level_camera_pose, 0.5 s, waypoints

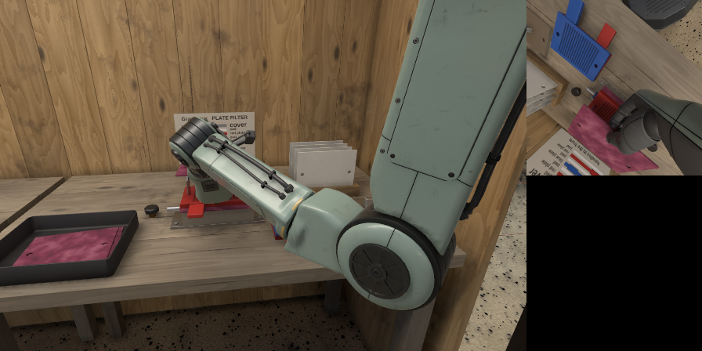R -113 271 702, -13 8 99, 10 99 -6, 0, tips 21 52 147, 28 70 150, 5 68 149, -16 67 145. Base. Camera 1261, 0 37 93, 100 0 0
R472568425487508599510599494000t500500500i500500500m500500500r500500500 B500500500

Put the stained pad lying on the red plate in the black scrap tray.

R460558421487510599511599491000t503530484i498482493m500491496r499498499
